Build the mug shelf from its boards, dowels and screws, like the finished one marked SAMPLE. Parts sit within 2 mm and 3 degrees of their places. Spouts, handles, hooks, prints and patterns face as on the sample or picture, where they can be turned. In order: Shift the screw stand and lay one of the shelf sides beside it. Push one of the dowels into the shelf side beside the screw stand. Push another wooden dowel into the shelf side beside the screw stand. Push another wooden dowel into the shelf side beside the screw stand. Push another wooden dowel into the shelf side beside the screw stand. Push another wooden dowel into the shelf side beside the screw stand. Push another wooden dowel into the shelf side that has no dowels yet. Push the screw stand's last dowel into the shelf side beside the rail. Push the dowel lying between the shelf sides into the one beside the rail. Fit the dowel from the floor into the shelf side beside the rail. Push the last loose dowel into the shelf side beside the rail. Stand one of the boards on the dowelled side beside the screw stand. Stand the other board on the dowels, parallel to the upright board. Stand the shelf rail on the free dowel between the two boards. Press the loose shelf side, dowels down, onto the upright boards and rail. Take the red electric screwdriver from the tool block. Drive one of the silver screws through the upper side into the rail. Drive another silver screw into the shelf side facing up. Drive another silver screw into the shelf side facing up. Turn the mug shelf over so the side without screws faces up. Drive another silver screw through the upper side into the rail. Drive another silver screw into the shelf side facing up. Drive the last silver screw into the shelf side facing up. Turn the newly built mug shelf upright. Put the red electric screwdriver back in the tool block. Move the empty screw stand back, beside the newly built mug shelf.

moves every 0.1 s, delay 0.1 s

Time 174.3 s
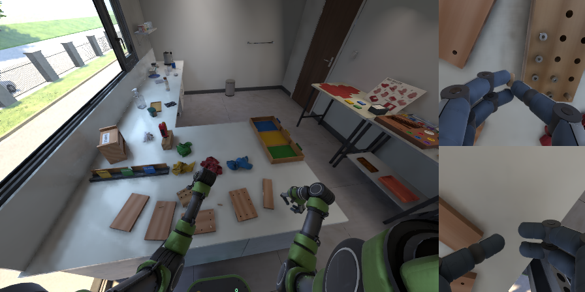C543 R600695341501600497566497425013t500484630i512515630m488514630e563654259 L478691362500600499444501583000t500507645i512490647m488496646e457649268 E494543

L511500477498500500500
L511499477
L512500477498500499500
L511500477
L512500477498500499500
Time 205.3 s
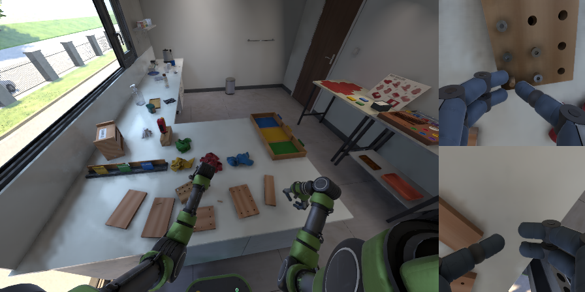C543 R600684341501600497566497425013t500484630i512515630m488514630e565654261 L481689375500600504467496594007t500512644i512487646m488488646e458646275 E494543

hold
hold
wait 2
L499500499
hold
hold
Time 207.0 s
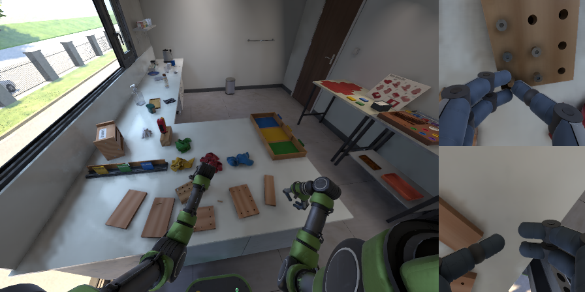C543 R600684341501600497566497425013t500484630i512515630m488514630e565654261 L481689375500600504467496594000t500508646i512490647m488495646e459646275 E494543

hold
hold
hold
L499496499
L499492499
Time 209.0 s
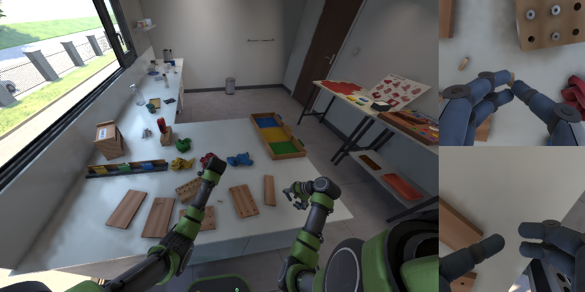C543 R600684341501600497566497425013t500484630i512515630m488514630e564654261 L494680373500600501467499594000t500508646i512490648m488496646e464643279 E494543

L524499496499500500500
L524499496498500500500
L524499495
L524499495
L524499495499500500500
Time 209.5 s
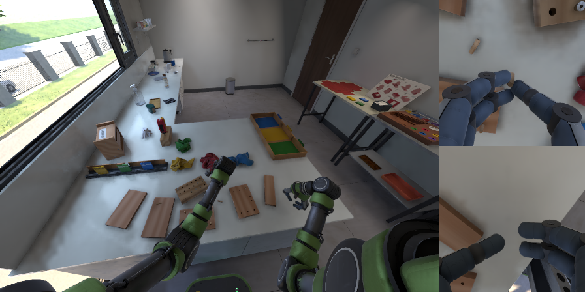C543 R600684341501600497566497425013t500484630i512515630m488514630e564654261 L504680372500600499467501594000t500508646i512490648m488496646e469641281 E494543

L524499496
L524499495498500500500
L524499495
L524499495498500500500
L523502495
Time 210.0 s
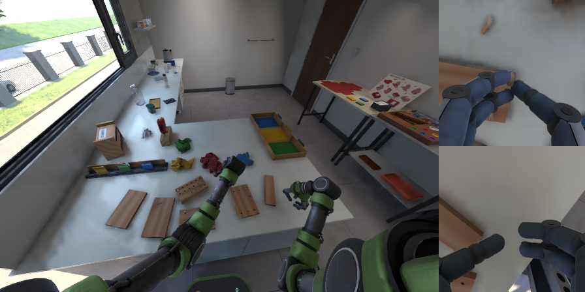C543 R600684341501600497566497425013t500484630i512515630m488514630e564654261 L515680370499600497466503594000t500508646i512490648m488496646e474638283 E494543

L523503496
L521508495499500500500
L518512496
L514517497499500500500
L509520498
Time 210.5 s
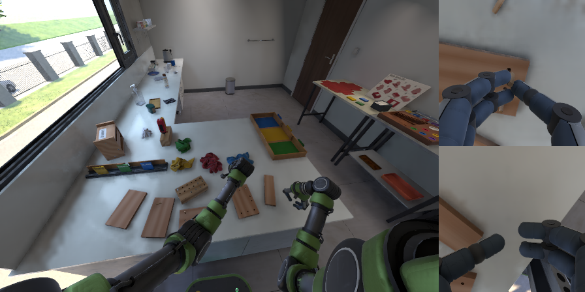C543 R600684341501600497566497425013t500484630i512515630m488514630e564654261 L524683368499600495466504594000t500508646i512490648m488496646e479635284 E494543

L504521498
L501519499
L500513499
L499507499
hold
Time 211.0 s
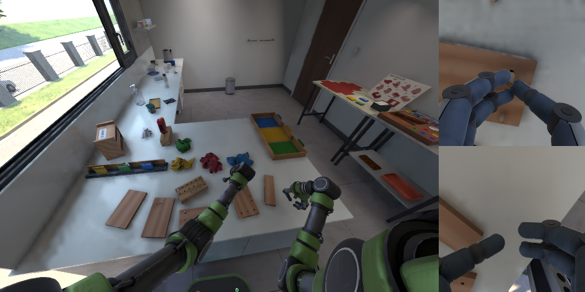C543 R600684341501600497566497425013t500484630i512515630m488514630e564654261 L526691368499600495466505594000t500508646i512490648m488496646e481634285 E494543

hold
hold
hold
hold
L500500498
L500501498
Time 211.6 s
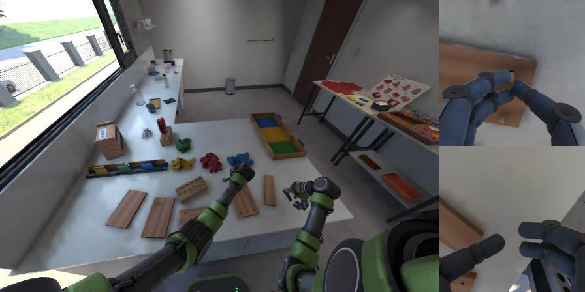C543 R600684341501600497566497425013t500484630i512515630m488514630e564654261 L525691368499600495466505594000t500508646i512490648m488496646e481634285 E494543

L500503498
L499504498
L499505499
L499505499
hold
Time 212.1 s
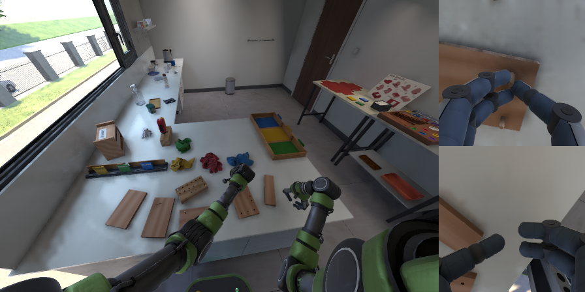C543 R600684341501600497566497425013t500484630i512515630m488514630e564654261 L526693368499600494466505594000t500508646i512490648m488496646e481634285 E494543

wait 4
Lt500498499i500505498
Lt500499500i500502500
Lt500501500i500499500m500499500
Lt500502500i500498500m500497500
Lt500503500i500496500m500496500
Lt500504500i500495500m500495500
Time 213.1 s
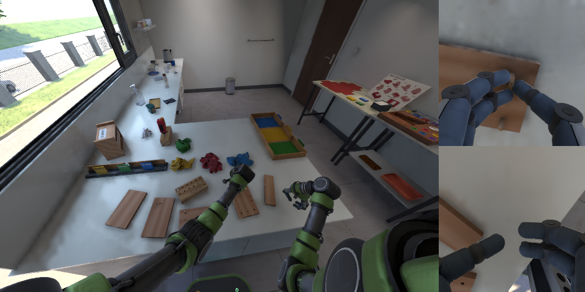C543 R600684341501600497566497425013t500484630i512515630m488514630e564654261 L526694368499600495466505594001t500510646i512489648m488495646e481634285 E494543

Lt500507499i500495499m500492500
Lt500505500i500498499m500493501
hold
Lt500501500
hold
hold
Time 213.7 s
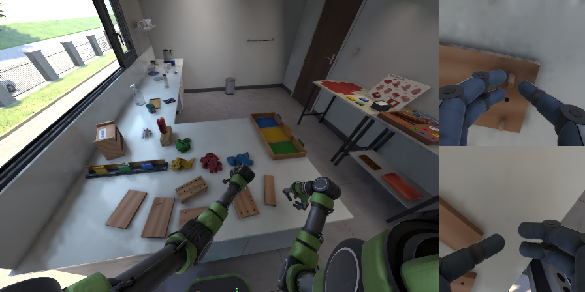C543 R600684341501600497566497425013t500484630i512515630m488514630e564654261 L526694368499600495466505594013t500516646i512485647m488486647e481634285 E494543

L499498499
L499493499
L500487498
L500486493505500501500
L501489487511500502500
L500495482514500503500
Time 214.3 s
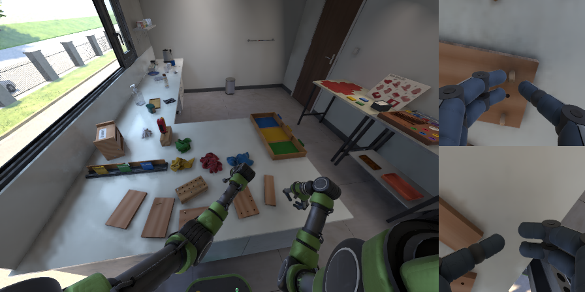C543 R600684341501600497566497425013t500484630i512515630m488514630e564654261 L526691368499600496466504594013t500516646i512485647m488486647e480634284 E494543

L501498483514500502500
L500502488510500502500
L500506494
L499511498
L500514499
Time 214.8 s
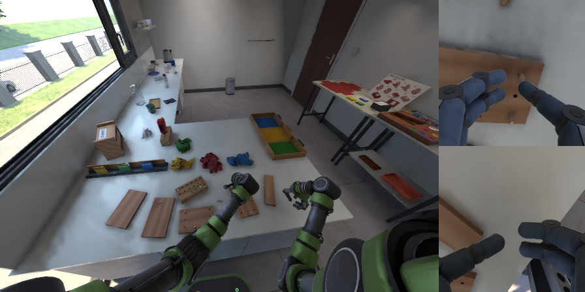C543 R600684341501600497566497425013t500484630i512515630m488514630e564654262 L526690363496599512466487593013t500516646i512485647m488486647e478641274 E494543

L499516499
L499517498
L499515498
hold
hold
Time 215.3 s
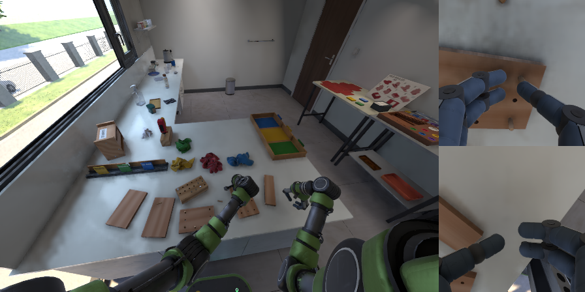C543 R600684342501600497566497425013t500484630i512515630m488514630e565654262 L526693364495599514466485593012t500514644i512485647m488486647e478641275 E494543

Lt500502502
Lt500502503
Lt500503503
hold
Lt500504503
hold
L499508497
L499499497t500504504
R496500501500498500500 L493489495497500499500
